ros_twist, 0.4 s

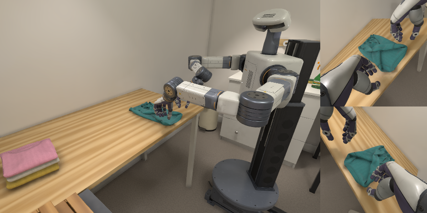R 488 26 859, 1 9 -100, 99 -14 0, 26, tips 15 27 125, 21 67 125, 4 67 125, -13 68 122, -28 70 110. L 580 187 874, -8 -5 -100, -57 82 0, 26, tips 15 -26 124, 21 -67 126, 4 -67 126, -12 -68 122, -28 -70 109. Base. Camera 557 1024 1315, 6 -90 -42, -100 -7 1

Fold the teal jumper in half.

right_twist: {linear: {x: 0.009, y: 0.028, z: -0.076}, angular: {x: 0.03, y: 0.01, z: -0.07}}
right_gripper: {position: 0.026}
right_thumb: {thumb_x: 0.000, thumb_y: 0.000, thumb_z: 0.000}
right_index: {index_x: 0.000, index_y: 0.000, index_z: 0.000}
right_middle: {middle_x: 0.000, middle_y: 0.000, middle_z: 0.000}
right_ring: {ring_x: 0.000, ring_y: 0.000, ring_z: 0.000}
right_little: {little_x: 0.000, little_y: 0.000, little_z: 0.000}
left_twist: {linear: {x: -0.029, y: -0.090, z: -0.110}, angular: {x: -0.02, y: 0.02, z: -0.43}}
left_gripper: {position: 0.026}
left_thumb: {thumb_x: 0.000, thumb_y: 0.000, thumb_z: 0.000}
left_index: {index_x: 0.000, index_y: 0.000, index_z: 0.000}
left_middle: {middle_x: 0.000, middle_y: 0.000, middle_z: 0.000}
left_ring: {ring_x: 0.000, ring_y: 0.000, ring_z: 0.000}
left_little: {little_x: 0.000, little_y: 0.000, little_z: 0.000}
cmd_vel: {linear: {x: 0.000, y: 0.000}, angular: {z: 0.000}}
